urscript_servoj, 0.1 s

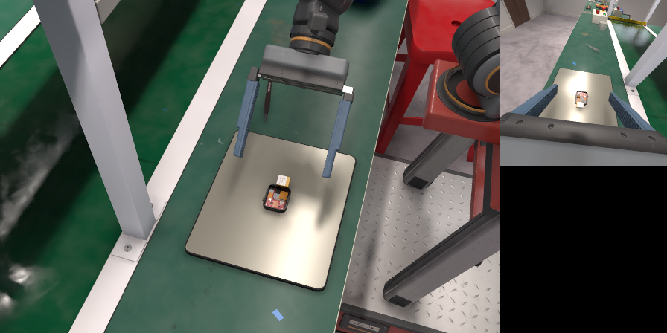R joints -21 -5 141 76 52 -125, 419 341 81, -1 81 -58, 100 1 0, 128. Torso joints 361. Camera 315 830 716, 19 -58 -80, -95 -30 0
servoj([-0.3731, -0.0894, 2.4626, 1.3202, 0.9042, -2.1744])
rq_move(0)
set_torso([0.361])

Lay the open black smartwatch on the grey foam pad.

servoj([-0.3398, -0.1362, 2.4448, 1.2529, 0.9473, -2.1038])
